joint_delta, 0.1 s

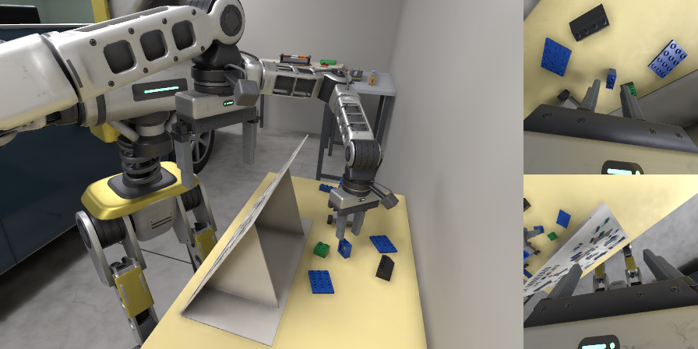R joints 100 22 -75 110 -74 104 -88, 340 -35 321, 0 0 -100, 0 -100 0, 110. L joints 80 59 -100 103 80 -73 24, 422 285 71, 0 0 -100, -37 -93 0, 36. Torso joints 408. Base. Camera 690 -303 532, -62 64 -45, 71 70 3

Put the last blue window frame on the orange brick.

R500500500499500500500500 L487495498491492512501500 B500500500
